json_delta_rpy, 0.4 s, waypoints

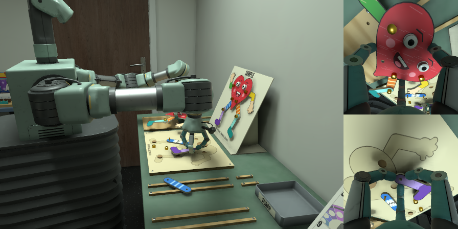R 520 -66 15, -1 1 -100, -99 10 1, 25, tips 0 -20 132, 19 9 133, -18 10 133. L 611 289 58, 0 0 -100, 98 -21 0, 119, tips 0 71 147, 58 -30 148, -59 -30 148. Base. Camera 118 -885 477, 33 89 -32, 93 -35 0

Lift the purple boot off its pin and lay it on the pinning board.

{"right": {"position": {"x": -0.1, "y": -1.5, "z": -14.2}, "rotation": {"roll": -0.2, "pitch": -0.5, "yaw": -0.3}, "grip": 0.07, "thumb": {"thumb_x": 0.0, "thumb_y": 4.0, "thumb_z": -2.0}, "index": {"index_x": -8.1, "index_y": -2.8, "index_z": -4.1}, "middle": {"middle_x": 8.8, "middle_y": -4.0, "middle_z": -5.0}}, "left": {"position": {"x": -0.1, "y": 0.5, "z": 0.4}, "rotation": {"roll": 0.1, "pitch": -0.1, "yaw": 0.1}, "grip": 0.73, "thumb": {"thumb_x": 1.0, "thumb_y": -15.7, "thumb_z": 2.0}, "index": {"index_x": -16.0, "index_y": 14.0, "index_z": 1.0}, "middle": {"middle_x": 14.0, "middle_y": 11.0, "middle_z": 1.0}}, "base": {"forward": -0.2, "left": 0.0, "turn_left": 0.0}}
